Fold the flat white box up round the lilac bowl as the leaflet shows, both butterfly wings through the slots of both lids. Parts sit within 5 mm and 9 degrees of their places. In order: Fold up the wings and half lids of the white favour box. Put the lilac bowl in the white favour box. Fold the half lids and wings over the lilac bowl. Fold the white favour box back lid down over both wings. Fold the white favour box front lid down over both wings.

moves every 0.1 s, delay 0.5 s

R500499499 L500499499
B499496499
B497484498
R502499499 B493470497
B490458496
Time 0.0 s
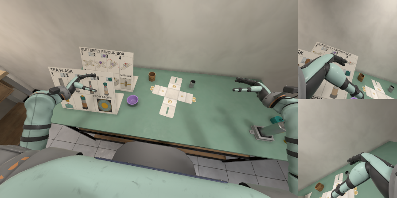C557 R602591331423532554561515578080t513490603i518589604m503590605e613605222 L432595337588539529527510404080t513510603i518411604m503411605e397611235

L509494496 B489449494
B488445494
B488448494
B490455495
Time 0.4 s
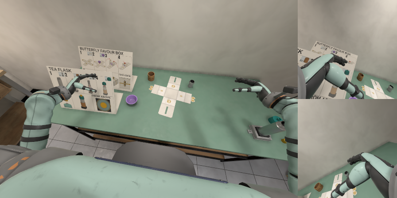C557 R603590330423533554561515578080t513490603i518589604m503590605e615605221 L433596337588538529527509404080t513510603i518411604m503411605e399611235

B493466496
L492502502 B495480497
hold
hold
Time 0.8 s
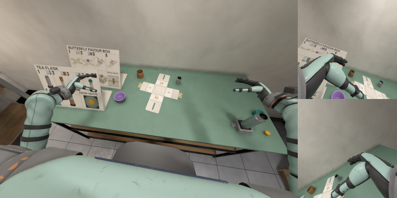C557 R601591331422532555561515578080t513490603i518589604m503590605e611605222 L431595338587539529527510404080t513510603i518411604m503411605e395611236

hold
hold
hold
hold
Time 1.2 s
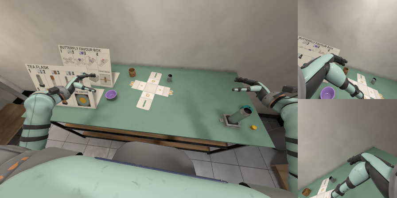C557 R600591331422532554561515578080t513490603i518589604m503590605e611605223 L430595338587539529527510404080t513510603i518411604m503411605e394611236

hold
hold
hold
hold
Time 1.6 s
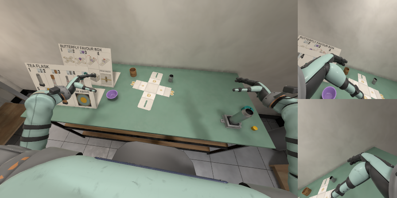C557 R602591331423532554561515578080t513490603i518589604m503590605e614605221 L432595337588539529527510404080t513510603i518411604m503411605e398611235

R500500500 L500500500
R501504499e508497496 L501504499e489496497
R500510499e514496493 L500510499e481495495
R500516500e515502493 L500516499e480500496
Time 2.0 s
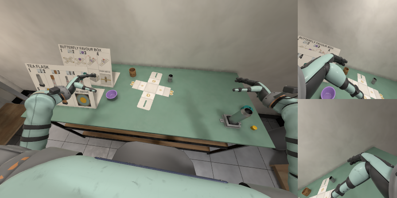C557 R602591331423532554561515578080t513490603i518589604m503590605e613605222 L432595338587539529527510404080t513510603i518411604m503411605e397611235

R500520500500500500500e513506494 L500520500e483504497
R500525500e510509494 L499525501e486506497
R500524500e508509496 L499524500e489507498
R500520500e508510497 L500520500499500500500e491509499
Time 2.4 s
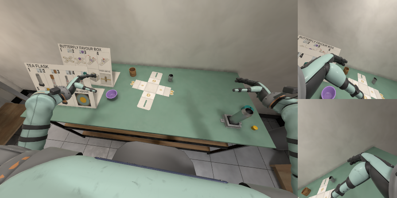C557 R602591330423532554561515578080t513490603i518589604m503590605e614603220 L432596337587539529527510404080t513510603i518411604m503411605e395609234

R500518499e507511498 L500518499e492510500
R500518500500500500500e506511499 L500519499e493511499
R500519500e506511499 L500519500e494510500
R500519499e505511498 L500519500e494510500
